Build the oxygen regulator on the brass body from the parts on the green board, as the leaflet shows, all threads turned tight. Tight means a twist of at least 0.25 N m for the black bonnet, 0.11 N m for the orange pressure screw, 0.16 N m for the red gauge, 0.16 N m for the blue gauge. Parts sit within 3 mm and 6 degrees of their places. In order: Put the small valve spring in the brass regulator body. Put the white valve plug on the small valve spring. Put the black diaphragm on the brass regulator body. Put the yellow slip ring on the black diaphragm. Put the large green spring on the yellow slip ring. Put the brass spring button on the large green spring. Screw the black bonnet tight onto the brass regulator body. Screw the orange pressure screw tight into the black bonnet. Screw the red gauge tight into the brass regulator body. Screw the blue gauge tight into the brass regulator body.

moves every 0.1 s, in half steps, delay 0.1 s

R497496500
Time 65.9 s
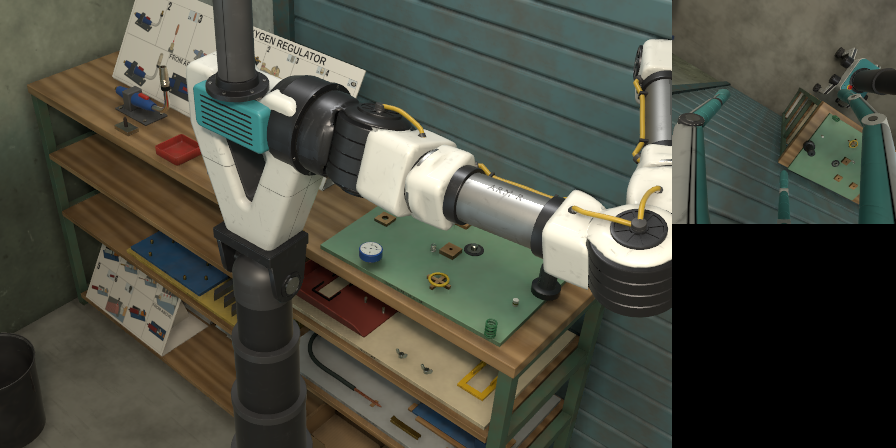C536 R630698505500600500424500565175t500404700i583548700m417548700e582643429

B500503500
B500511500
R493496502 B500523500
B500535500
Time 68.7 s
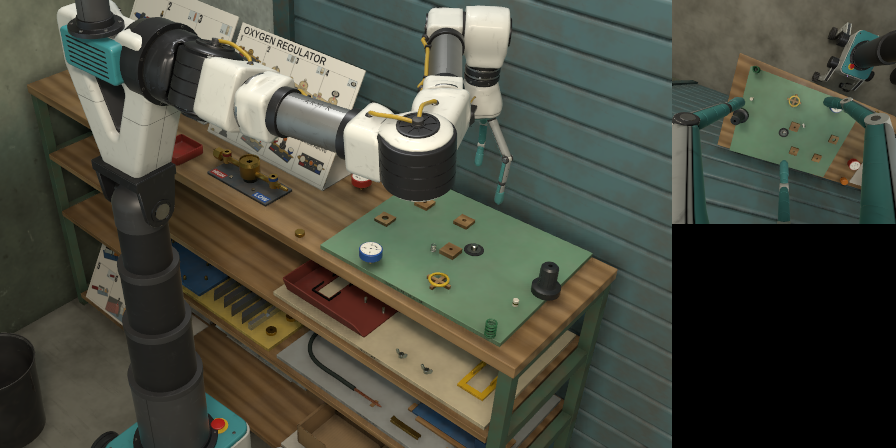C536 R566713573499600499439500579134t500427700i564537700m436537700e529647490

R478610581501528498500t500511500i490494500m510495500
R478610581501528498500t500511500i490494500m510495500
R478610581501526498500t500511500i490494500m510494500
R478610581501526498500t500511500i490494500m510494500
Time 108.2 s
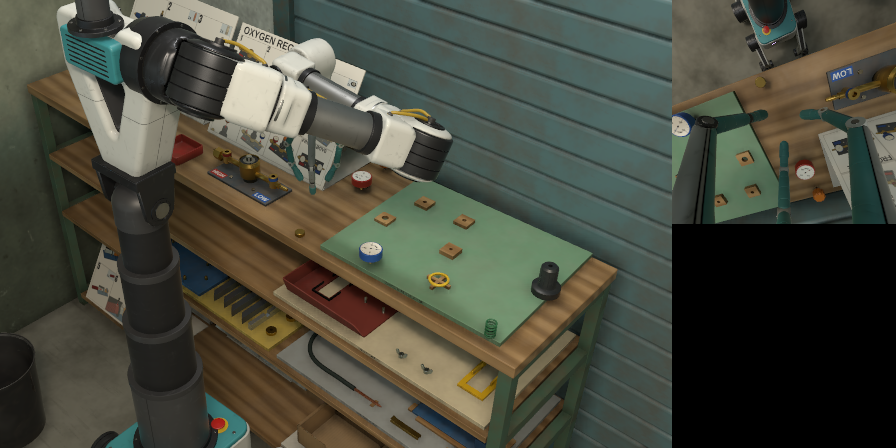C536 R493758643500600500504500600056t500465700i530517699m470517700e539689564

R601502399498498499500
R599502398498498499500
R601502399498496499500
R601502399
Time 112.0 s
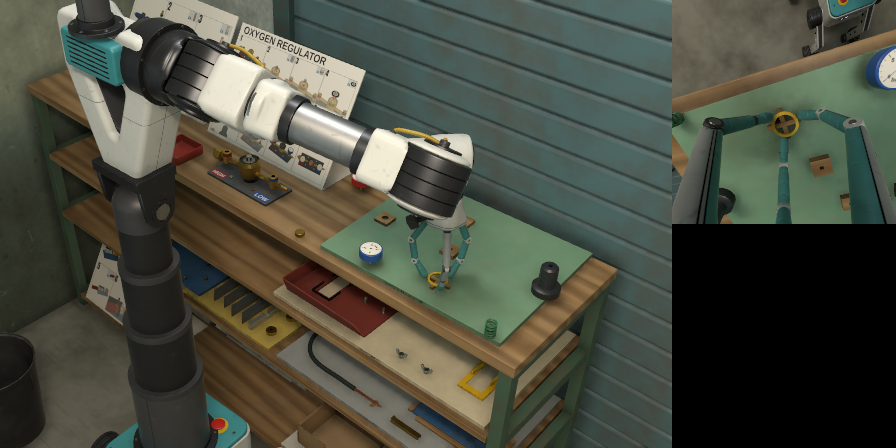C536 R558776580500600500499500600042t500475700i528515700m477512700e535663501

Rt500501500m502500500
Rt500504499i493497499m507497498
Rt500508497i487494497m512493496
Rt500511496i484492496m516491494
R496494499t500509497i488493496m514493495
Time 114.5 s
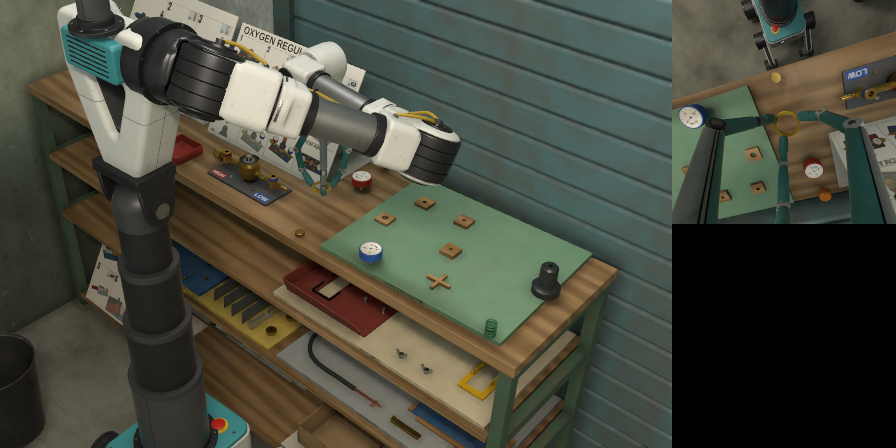C536 R496757640500600500499500600037t500478699i526515699m479511700e540687560

R389490603
R391490601i491493497m511495496e443514630
R391490601e435506626
R391490601
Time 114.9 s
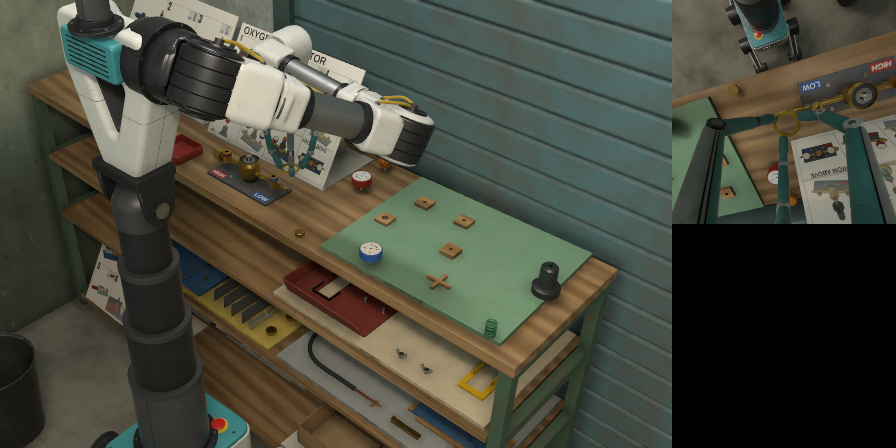C536 R479756657500600500499500600037t500478699i526515699m480511700e532692583

R392490600
R396494595i489495497m509494497
R417514576
R443536551
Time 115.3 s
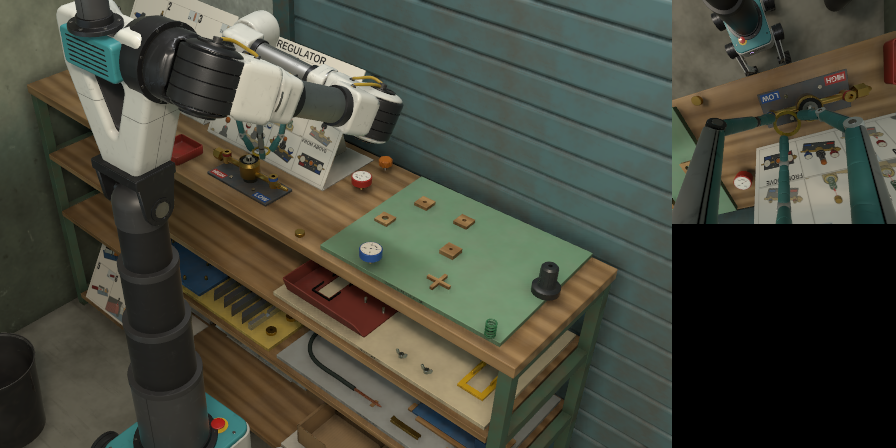C536 R461755673500600499499501600037t500478699i527514699m480511699e519692604

R470544527
R487534510
R493520502
hold
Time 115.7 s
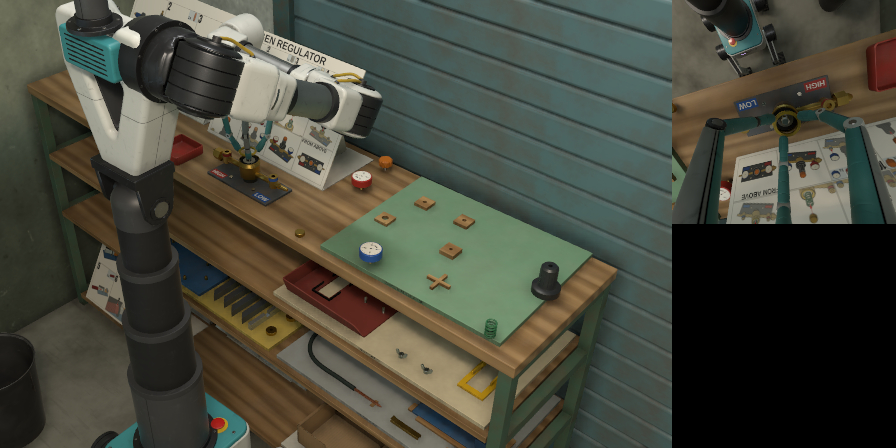C536 R454761680500600499499500600037t500478699i526515699m480511699e512695609

hold
hold
hold
R498500499
R500502500
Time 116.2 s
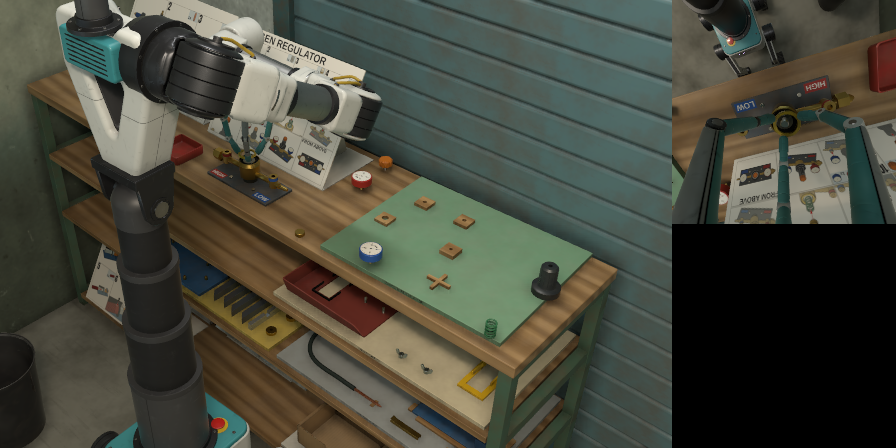C536 R454762680500600500499500600037t500478699i526515699m480511699e512695609

R501504498
R501504498
R501504498499500502500
R501504498
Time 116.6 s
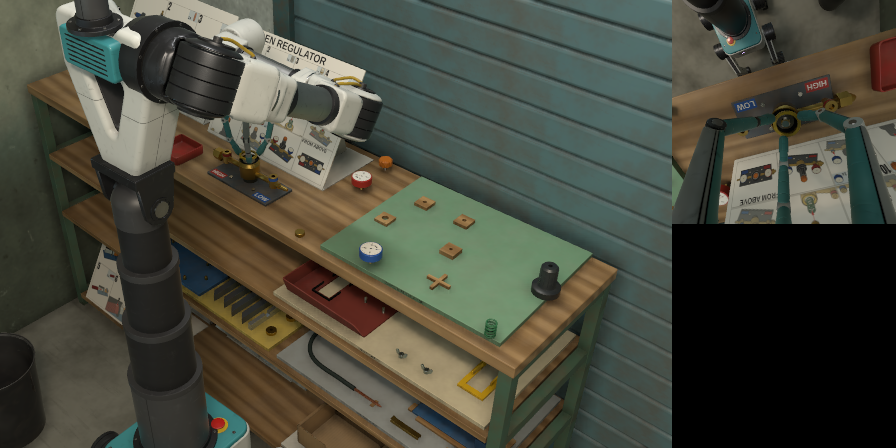C536 R455763680500600500499500600037t500478699i526515699m480511699e512696608

R500504500
R498504499
R498502499
hold
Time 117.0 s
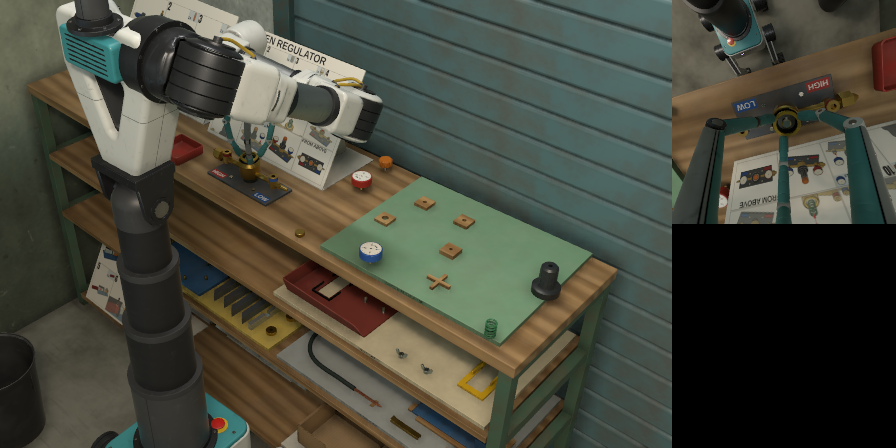C536 R455764680499600499499500600037t500478699i526515699m480511699e512696608

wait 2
Rt500503499i495497499m505497499
Rt500499500i500500501m500500501
Ri501501500m499501500
Rt500499500i501501500m499501500
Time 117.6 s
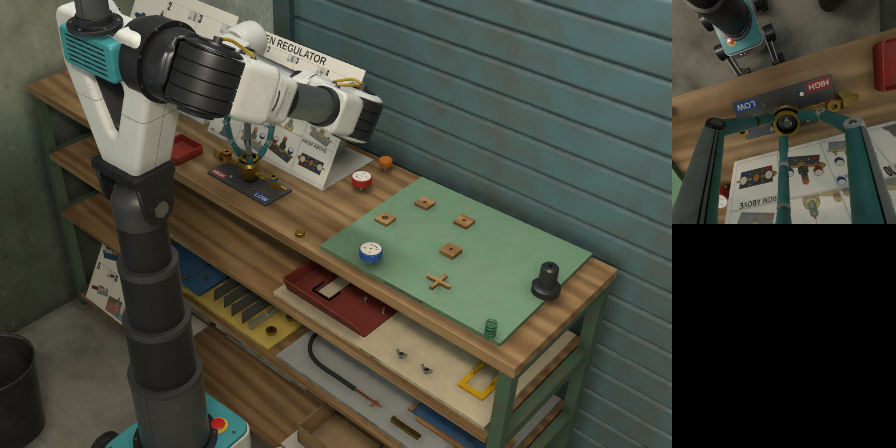C536 R455764680499600500499500600039t500477699i527515699m479511700e512696608

Rt500498500i502501499m498501499
Rt500497500i502501500
Rt500494500i502501500m496502500
Rm497502500
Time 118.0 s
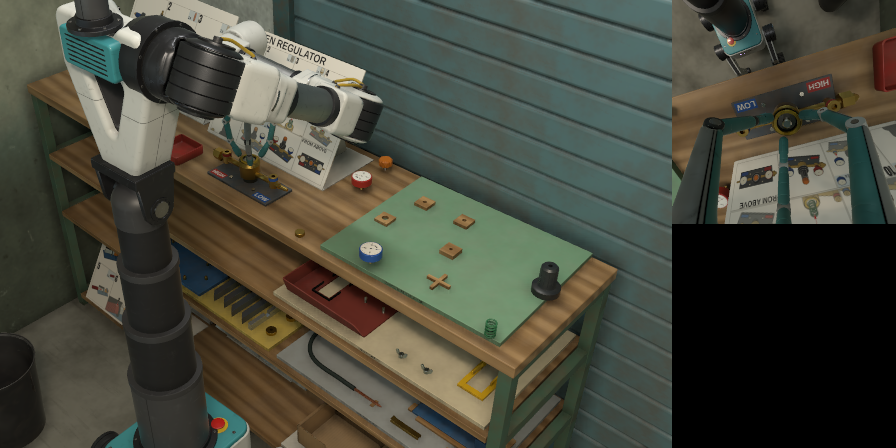C536 R455764680499600500499500600044t500475699i529516699m477513699e512696608

Ri499500500
Rt500499500i498499500m499501500
Ri497499500
Ri498499500
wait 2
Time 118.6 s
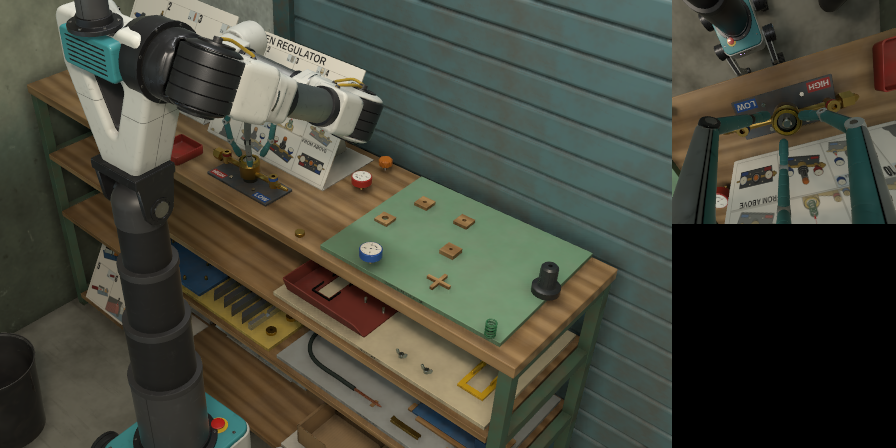C536 R455764680499600500499500600048t500470699i527516699m474515699e512696608

R501480496t500504500i496498500m504498500
R509464487
R534460460t500504500i496498500m504498500
R558468431t500501500
R579482407t500505499i493496498m507496498e579488410
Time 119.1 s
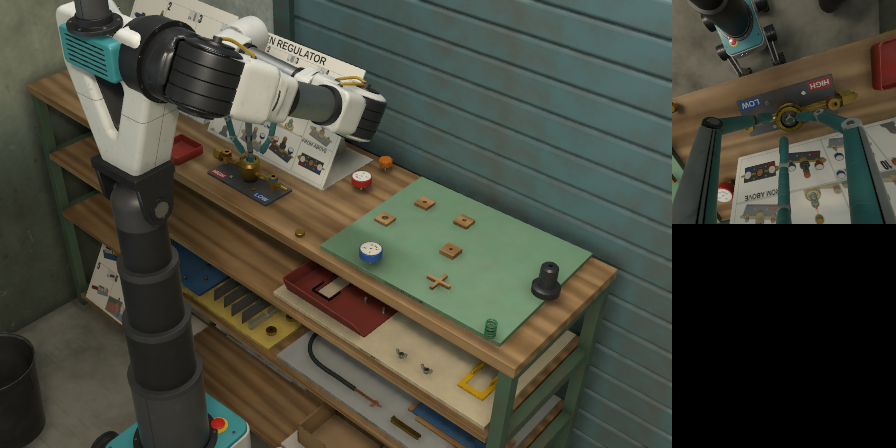C536 R457760678499600500499500600040t500474699i523514699m478513699e515695606

R589490395t500500501i500499500m501500500
R593494390t500504499i496497499m505497499
R593494390t500499500i502501501m497502501
R593494390t500499500i501501501
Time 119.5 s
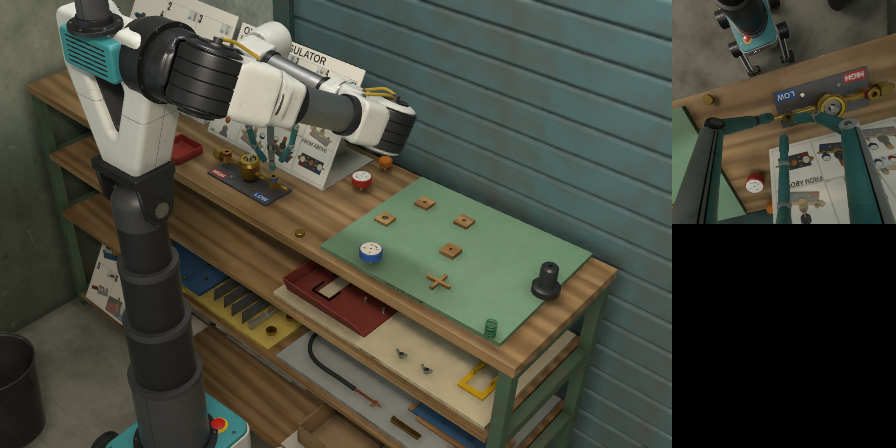C536 R471758662499600500499500600032t500476699i520511698m481511698e528693589

R593494393t500498501
R593496390
R593498390
R593496390
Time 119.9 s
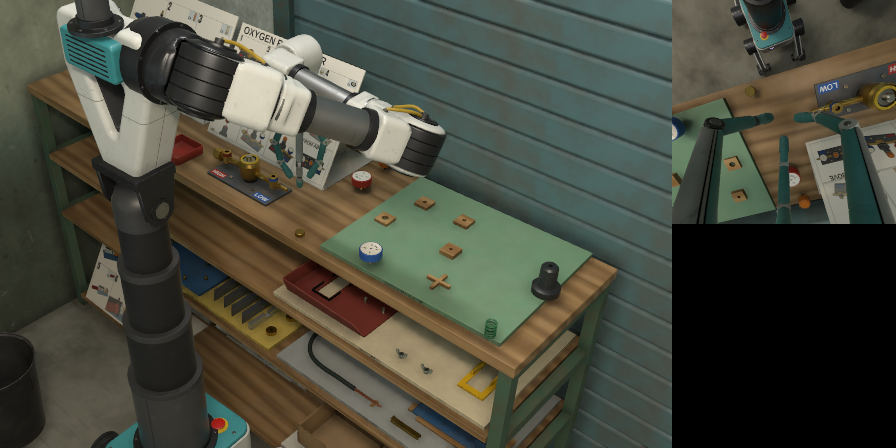C536 R485757646499600500499500600036t500475699i521512699m479512699e538690567

R595496391e526446355
R593496390
R593494390
R593494390498500499500
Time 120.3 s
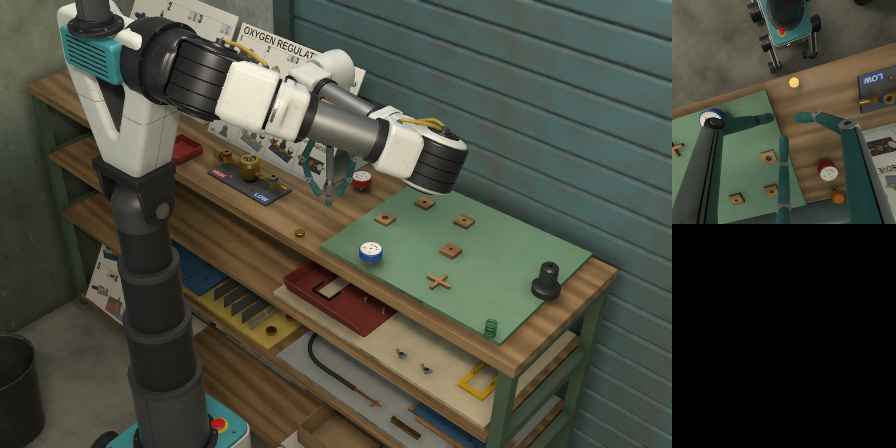C536 R504757626499600500499500600036t500475699i521512699m479512699e543682543

R592494392
R593494393
R593496390
R593496390
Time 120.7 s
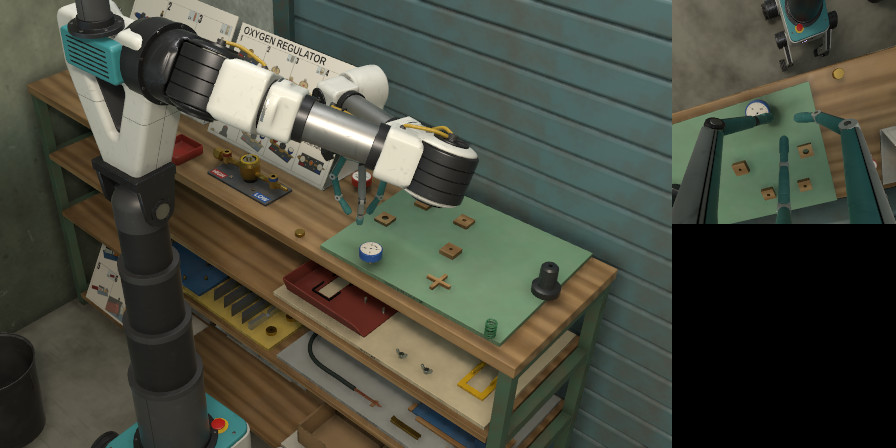C536 R519757608499600500499500600036t500475699i521512699m479512699e541672520

R593494390
R595494391
R595494391
R595494391
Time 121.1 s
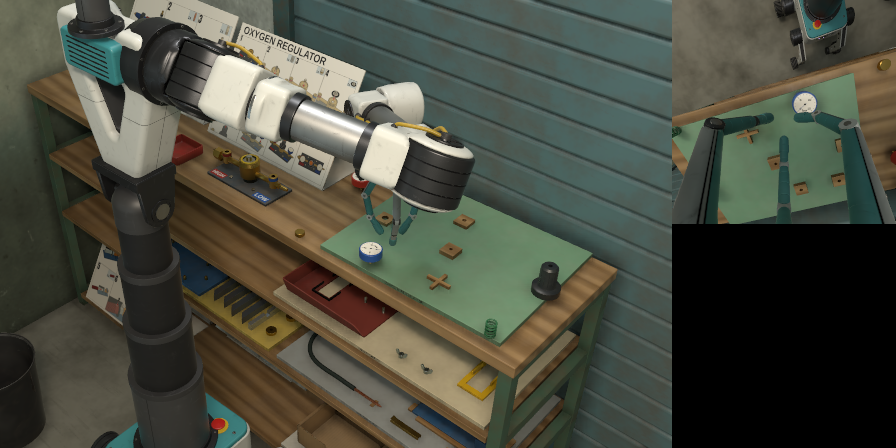C536 R535756589499600500499500600036t500475699i521512699m479512699e536661501

R593494390
R593494390
R595494391500500497500
R595494391
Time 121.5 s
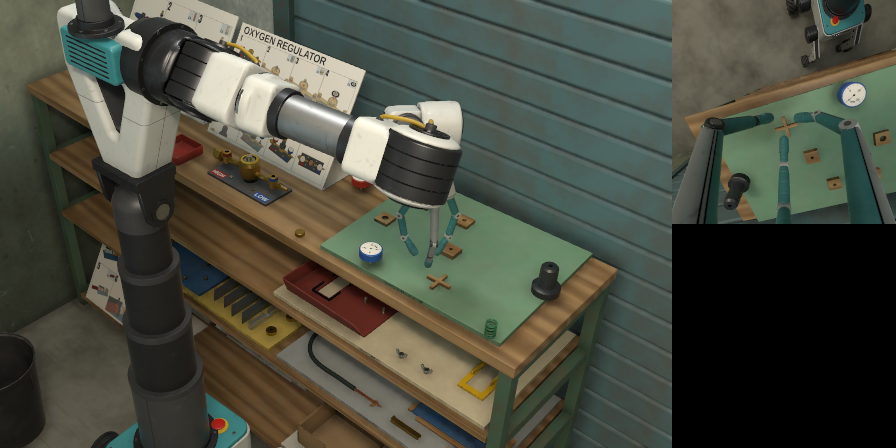C536 R549756574499600500499500600036t500475699i521512699m479512699e528650489

R593494390e466468460
R593496390
R589502395501500498500
R569522419
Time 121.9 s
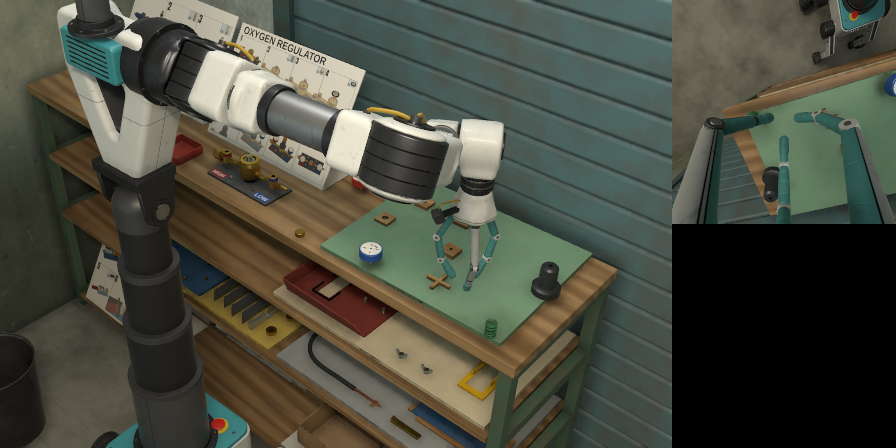C536 R568755554500600500499500600036t500475699i521512699m479512699e523644483

R544544448
R520550473
R506542490
R500524497
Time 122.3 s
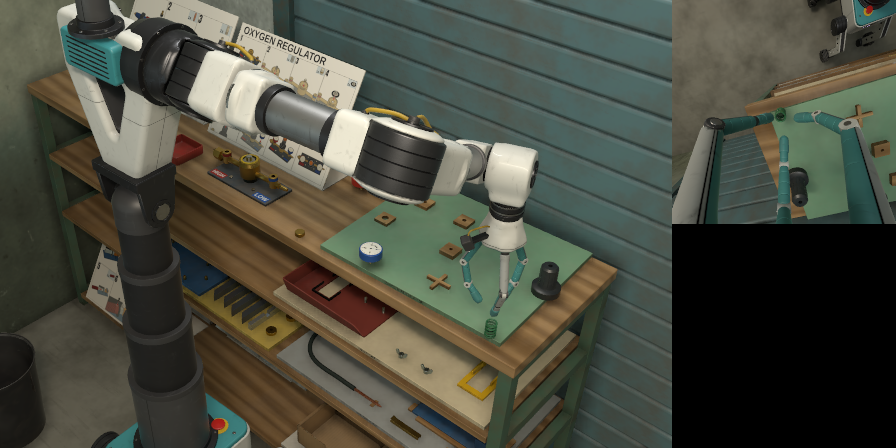C536 R577761543499600500499500600036t500475699i521512699m479512699e522644482

hold
hold
hold
hold
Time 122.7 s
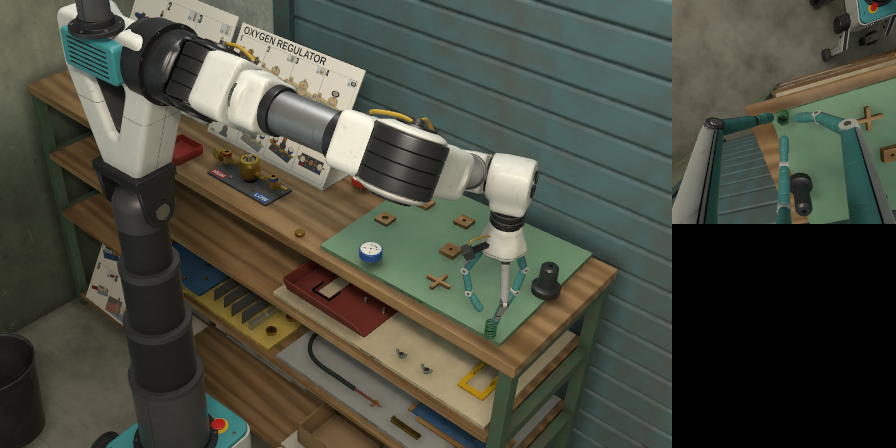C536 R578765542500600500499500600036t500475699i521512699m479512699e523645483

hold
hold
R496496502
hold
hold
R497496500
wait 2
R498510499
R500524497
R500536497
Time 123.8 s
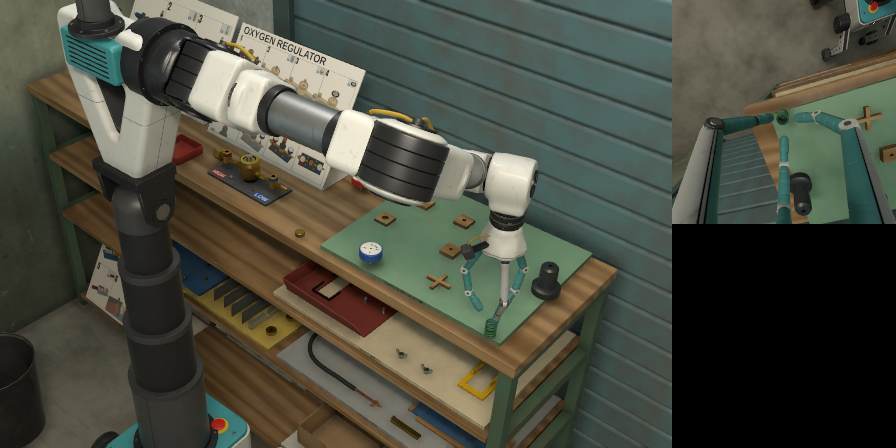C536 R578765542500600500499500600036t500475699i521512699m479512699e523645483

R498536499
R497530500
R496520499
R496510499
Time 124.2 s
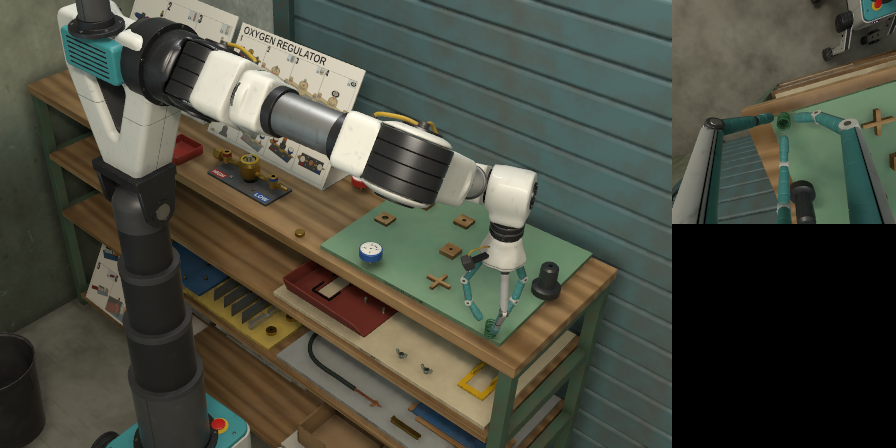C536 R578771542500600500499500600036t500475699i521512699m479512699e525647485

hold
hold
hold
Rt500503500i498499500m501499500
Rt500505500i496498500m503498500
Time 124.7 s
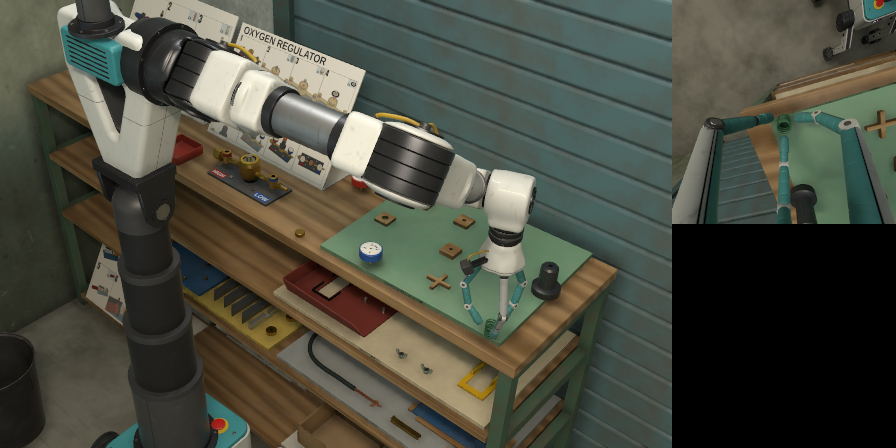C536 R578772542500600500499500600036t500476699i521512699m479512699e525648486

Rt500505500i496498500
Rt500505500i496498500m503498500
Rt500505500i496498500m503498500
Rt500505500i496498500m503498500
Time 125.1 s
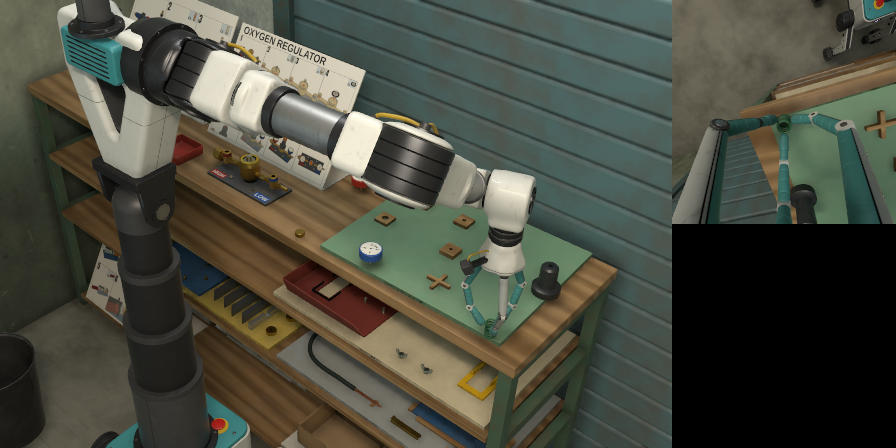C536 R578772542500600500499500600024t500483699i516509699m483510699e525648486

Rt500505500i496497500m503498500
Rt500501500i499499500m500501500
Rt500504498i494496498m505497498
Rt500508496i489493495m511494496
